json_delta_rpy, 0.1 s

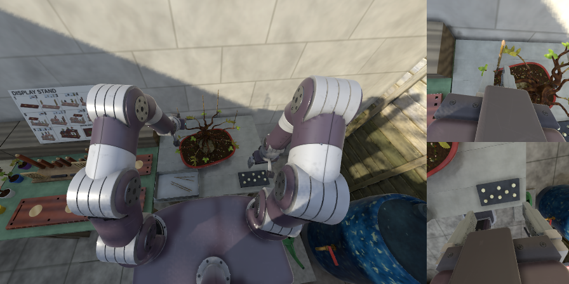R 303 -283 209, 13 -5 -99, -1 -100 5, 94. L 569 76 277, 72 -16 -68, -22 -98 0, 18. Base. Camera 12 -11 890, 55 -8 -83, -15 -99 0

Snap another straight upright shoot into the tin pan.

{"left": {"position": {"x": 0.8, "y": -0.1, "z": -0.4}}}
